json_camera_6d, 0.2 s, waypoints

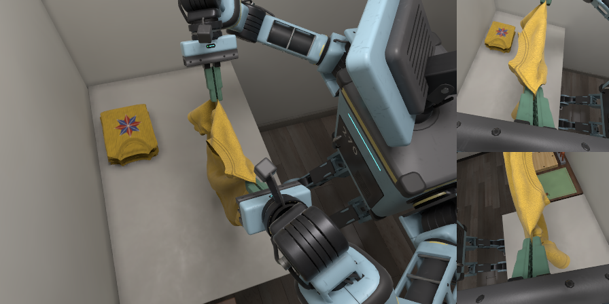R -28 -126 676, 13 91 39, -96 22 -19, 2. L 48 65 579, -27 -24 93, 95 -23 21, 3. Base. Camera 1053, 8 -45 -89
{"right": {"position": [-0.028, -0.126, 0.676], "rotation": [0.260, 0.351, -0.900, -0.957, 0.221, -0.190], "gripper": 0.002}, "left": {"position": [0.048, 0.065, 0.579], "rotation": [-0.166, -0.941, -0.294, 0.949, -0.233, 0.213], "gripper": 0.003}, "base": [0.000, 0.000, 0.000]}

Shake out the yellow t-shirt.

{"right": {"position": [-0.028, -0.126, 0.676], "rotation": [0.260, 0.350, -0.900, -0.956, 0.221, -0.190], "gripper": 0.000}, "left": {"position": [0.048, 0.064, 0.579], "rotation": [-0.165, -0.942, -0.294, 0.949, -0.233, 0.213], "gripper": 0.005}, "base": [0.000, 0.000, 0.000]}
